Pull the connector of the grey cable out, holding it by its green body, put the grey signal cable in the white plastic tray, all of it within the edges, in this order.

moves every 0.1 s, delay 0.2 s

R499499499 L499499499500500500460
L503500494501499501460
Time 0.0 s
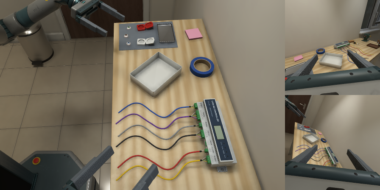C555 R494625294559520578577457453128e418678202 L472646441585525453455487412128e339661452

L509503486501498502460
L518507474502496504460
L527512463503495506460
L534515454504494508468
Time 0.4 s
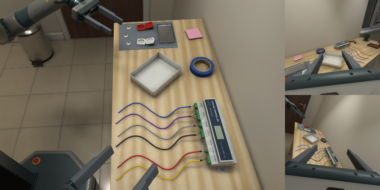C555 R494625294559520578577457453128e418678202 L474647439585526455457487411066e339661453

L538517448504493509500e538491519
L539518445504492509500
L540517444504491509500
L540517444504491509500
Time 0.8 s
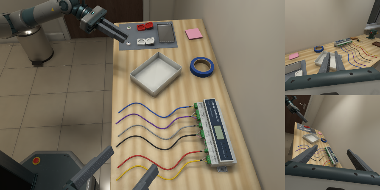C555 R494625294559520578577457453128e418678203 L484652425585536461463487408019e346657458

L541517445504491509500
L541517445505491509500
L542517445505491509500
L542516444505491509500
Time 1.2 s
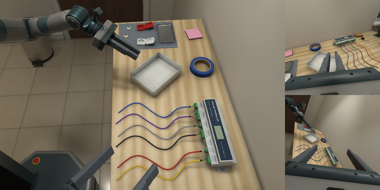C555 R494625294559520578577457453128e418678203 L499659406584547472475488404019e372665456

L542516443504492509500
L541516443504492509500
L540516443504492509500
L540516443505492510500
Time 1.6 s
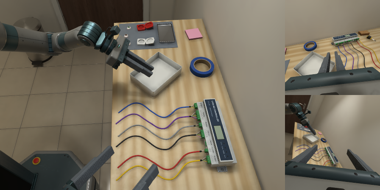C555 R494625294559520578577457453128e418678202 L512665389581556482485490402019e399675440

L540516443505492510500
L540516443505492510500e571490449
L539517444504492509500e570472469
L537517448504492509500e570459479
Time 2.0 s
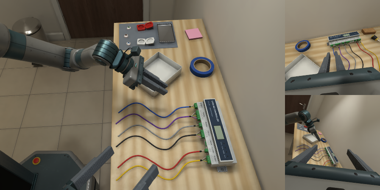C555 R494625294559520578577457453128e418678202 L524670373576564491493494400019e417678425

L536518452505491510500e566458475
L535521459504492509500e555464471
L535526468e539473475
L530528479e524483483
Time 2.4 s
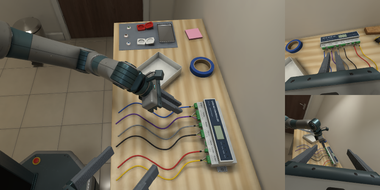C555 R494625294559520578577457453128e418678202 L537677355569573502504499400019e443666413

L523526489e512491492
L515519496e506494498
L508512499e504494502
L504505500e503494504
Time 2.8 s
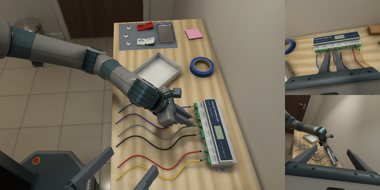C555 R494625294559520578577457453128e418678202 L545685350567574505507501400019e449662408

L501502500e503496503
hold
hold
hold
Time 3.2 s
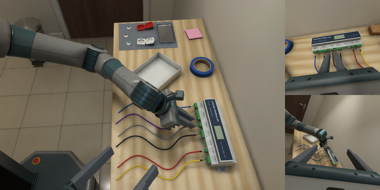C555 R494625294559520578577457453128e418678202 L547687349567574504506500400019e450660409

hold
hold
hold
L498498501
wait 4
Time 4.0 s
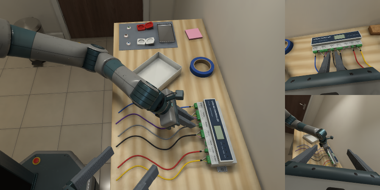C555 R494625294559520578577457453128e419678202 L547687350567574504506500400019e450660410

L503505501e503494502
L507511501e505490504
L511515502e506491502
L512515501e504495499
L511514501
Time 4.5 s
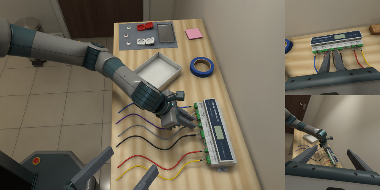C555 R494625294559520578577457453128e418678202 L549689350567574504506500400019e451658411

L510512501
L509511501e503498496
L508509501e505496498
Le504495499
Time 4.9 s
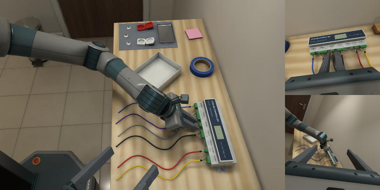C555 R494625294559520578577457453128e418678202 L552693350567574504506500400019e451658410

L503502501
hold
L499500500
hold
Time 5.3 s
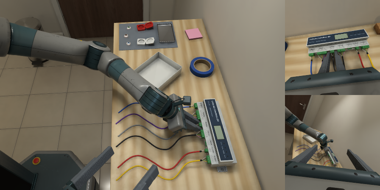C555 R494625294559520578577457453128e418678202 L554696350567574504506500400019e452657410

hold
hold
L499499500500500500481
hold
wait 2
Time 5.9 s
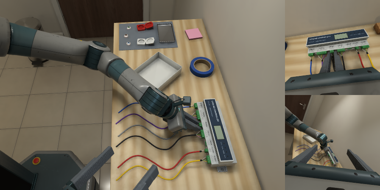C555 R494625294559520578577457453128e418678202 L554696350567574504506500400015e452657410

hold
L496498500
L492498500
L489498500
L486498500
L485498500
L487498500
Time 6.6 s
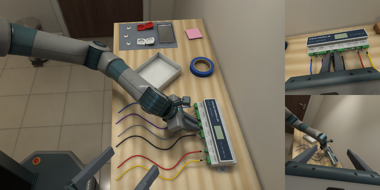C555 R495626294559520578577458453128e418678202 L553696350567574504506500400015e452657410

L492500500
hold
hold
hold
